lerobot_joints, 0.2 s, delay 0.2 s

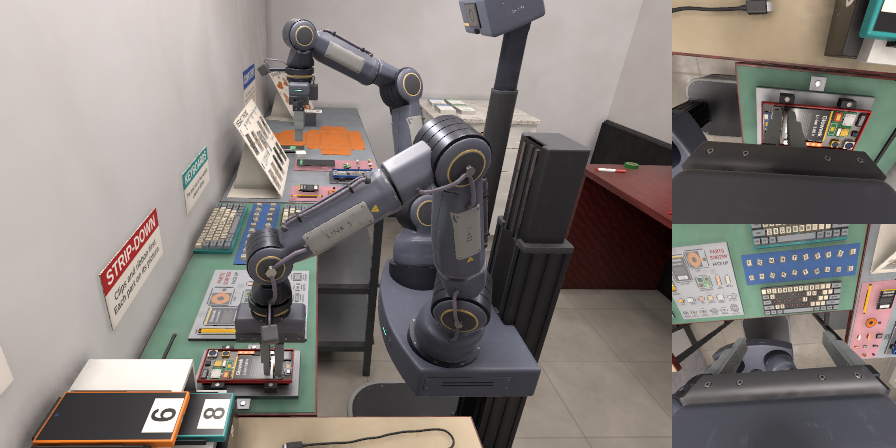R joints -12 11 16 63 -23 114 20, 395 -206 325, 0 0 -100, 0 -100 0, 110. L joints -18 17 -34 101 -11 61 80, 423 327 42, 0 0 -100, 100 0 0, 8. Torso joints 373. Base. Camera 355 907 604, -5 -90 -44, -100 4 3
{"right_j1.pos": -11.9, "right_j2.pos": 11.4, "right_j3.pos": 15.9, "right_j4.pos": 62.6, "right_j5.pos": -22.9, "right_j6.pos": 114.3, "right_j7.pos": 19.8, "right_grip.pos": 100, "left_j1.pos": -17.9, "left_j2.pos": 16.7, "left_j3.pos": -34.0, "left_j4.pos": 100.6, "left_j5.pos": -11.3, "left_j6.pos": 60.7, "left_j7.pos": 80.3, "left_grip.pos": 8, "t1.pos": 373.0, "forward.pos": 0.0, "left.pos": 0.0, "turn_left.pos": 0.0}

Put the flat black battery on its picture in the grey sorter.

{"right_j1.pos": -11.9, "right_j2.pos": 11.4, "right_j3.pos": 15.9, "right_j4.pos": 62.6, "right_j5.pos": -22.9, "right_j6.pos": 114.3, "right_j7.pos": 19.8, "right_grip.pos": 100, "left_j1.pos": -18.2, "left_j2.pos": 16.4, "left_j3.pos": -34.0, "left_j4.pos": 100.3, "left_j5.pos": -11.5, "left_j6.pos": 61.3, "left_j7.pos": 80.6, "left_grip.pos": 0, "t1.pos": 373.1, "forward.pos": -0.1, "left.pos": 0.1, "turn_left.pos": 0.0}
